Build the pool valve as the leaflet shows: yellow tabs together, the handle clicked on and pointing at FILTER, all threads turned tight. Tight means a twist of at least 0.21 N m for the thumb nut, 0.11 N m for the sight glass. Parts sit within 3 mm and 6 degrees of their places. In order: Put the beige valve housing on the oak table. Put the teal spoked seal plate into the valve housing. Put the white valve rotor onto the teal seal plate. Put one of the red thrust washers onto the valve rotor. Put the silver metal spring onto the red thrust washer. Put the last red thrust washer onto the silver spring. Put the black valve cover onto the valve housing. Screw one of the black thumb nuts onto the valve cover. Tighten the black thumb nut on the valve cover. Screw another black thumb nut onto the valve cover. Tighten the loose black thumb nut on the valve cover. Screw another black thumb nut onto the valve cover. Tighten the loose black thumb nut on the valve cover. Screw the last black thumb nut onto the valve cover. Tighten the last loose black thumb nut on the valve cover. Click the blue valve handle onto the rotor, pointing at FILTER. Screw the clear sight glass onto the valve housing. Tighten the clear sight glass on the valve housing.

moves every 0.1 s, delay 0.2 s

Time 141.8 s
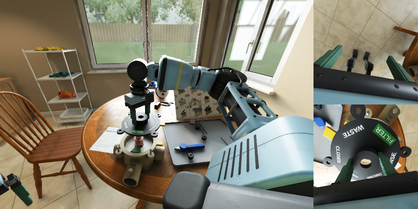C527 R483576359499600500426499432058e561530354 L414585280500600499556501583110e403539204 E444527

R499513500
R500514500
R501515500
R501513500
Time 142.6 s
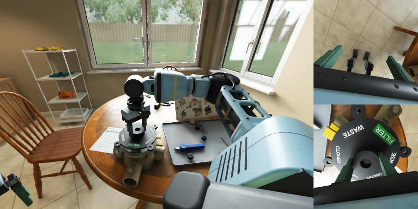C527 R482588358498600500426499432058e560533355 L414585280500600499556501583110e403539204 E444527

R500513501
R500510501
R500507501
hold
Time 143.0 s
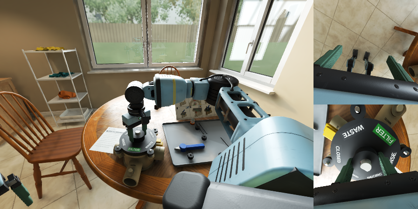C527 R482594358498600500426499432058e560535355 L414585280500600499556501583110e403539204 E444527

hold
hold
R500501501500500501514
hold
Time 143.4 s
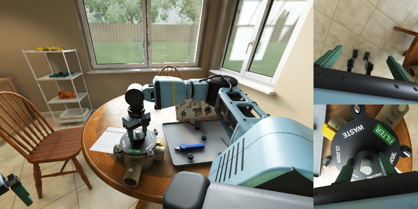C527 R482595358499600500426499432058e560535355 L414585280500600499556501583110e403539205 E444527

hold
hold
R500493499
R500482499
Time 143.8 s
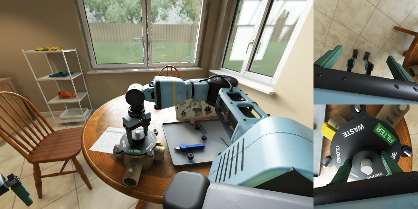C527 R482595358498600500426499432072e560535355 L414585280500600499556501583110e403539204 E444527

R504471500500501500500
R513465499500503499500
R526468498500505499500e524499496
R539479498500508500500e536508494
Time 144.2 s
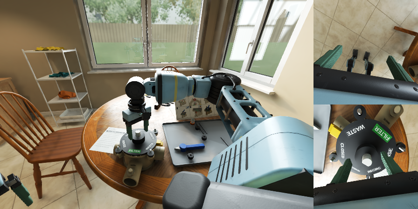C527 R485584358498600500425499434072e563532354 L414585280500600499556501583110e403539204 E444527

R548493498500511500500e543515491
R550502498500513499500e545521489
R550510498500515499500
R550516498499517499500
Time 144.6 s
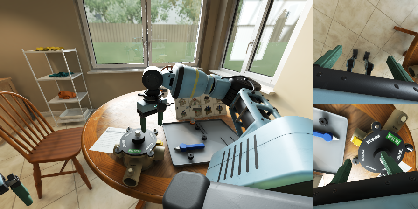C527 R503579357498600501416499446072e580538350 L414585280500600499557501583110e403539204 E444527

R548520498499517499500
R547523498500517499500
R544526498500516499500
R542530498500515499500
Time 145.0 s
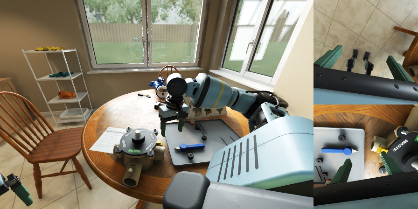C527 R527589356499600501404499472072e599549341 L414585280500600499556501583110e403539204 E444527

R538534498500512499500
R532538499500510500500
R523536499500506500500
R513529499500503500500
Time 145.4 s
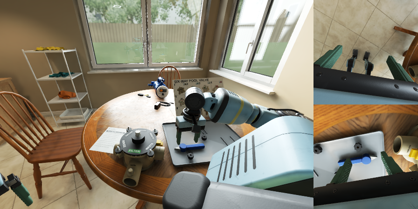C527 R542604355500600501401500489072e612559327 L414585280500600499556501583110e403539204 E444527

R506519500
hold
R500502500
hold
